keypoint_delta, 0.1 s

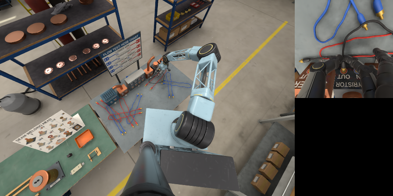R 192 1071 828, -8 99 10, -79 0 -61, 0, tips 0 -14 176, 30 94 176, 0 8 179, -30 94 177. Base. Head 5 68. Camera 1132, 0 92 38, 100 0 0

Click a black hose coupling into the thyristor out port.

R498500502503500503496500498t500523488i500501500m500467481r500500500 B500500500 E499500
